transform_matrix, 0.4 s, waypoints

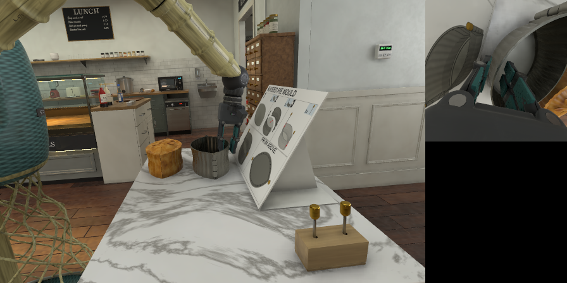R 822 -214 70, -17 0 -99, -98 10 16, 29. Camera 585 -1006 316, 22 94 -26, 97 -24 -6
matrix: -0.103 -0.981 -0.166 0.822 -0.995 0.105 0.001 -0.214 0.016 0.165 -0.986 0.070; gripper: 0.029

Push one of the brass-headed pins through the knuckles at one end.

matrix: -0.104 -0.987 -0.125 0.820 -0.995 0.105 0.006 -0.244 0.008 0.125 -0.992 0.127
